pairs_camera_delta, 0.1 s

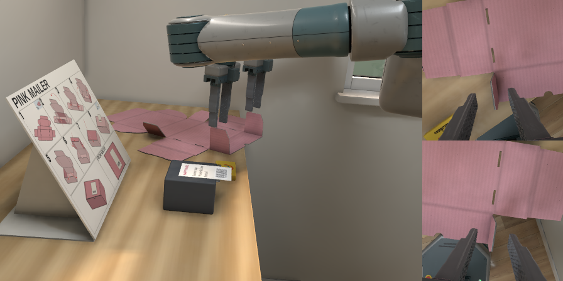R 140 -116 1581, -9 94 32, 50 -23 83, 50. L 21 -58 1381, -8 95 31, 50 -23 83, 50. Base. Camera 475, 8 -95 -31

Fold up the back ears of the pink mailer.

R: position x=+2 y=+3 z=-3 rotation rx=-0.3 ry=+0.1 rz=-0.2 | L: position x=+4 y=+1 z=+3 rotation rx=+0.1 ry=+0.2 rz=-0.1 | base forward=+0 left=+0 turn_left=+0.0
